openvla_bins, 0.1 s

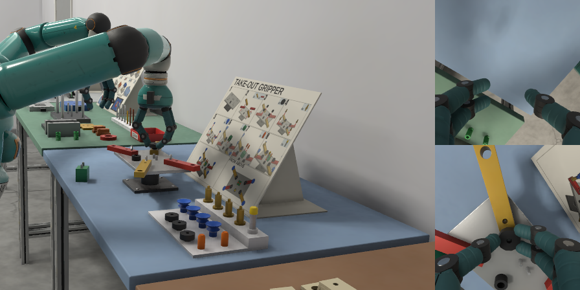R -162 -8 1417, -5 98 20, 98 9 -20, 16, tips 0 -17 145, 12 16 146, -12 17 146. L -363 -124 1678, -5 98 19, -56 13 -82, 41, tips 0 30 145, 12 -29 146, -12 -29 146. Base. Camera 1217, 5 -98 -19

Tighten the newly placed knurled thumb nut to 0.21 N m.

128 128 128 126 171 137 3 128 128 128 128 128 128 128 128 128 128 128 128 128 128 128 83 128 128 128 128 128 128 128 128 128 128 128 128
